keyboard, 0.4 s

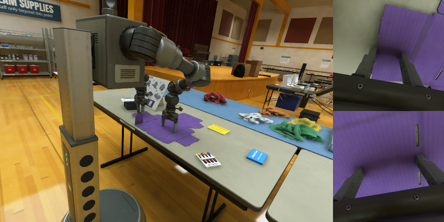R 68 504 1075, 0 100 0, 71 0 -71, 100. L -160 491 1296, 4 100 -4, 71 -6 -70, 45. Base. Camera 1319, 4 33 94, 99 -11 0

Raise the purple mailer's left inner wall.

L> d26 r43 s25 x1
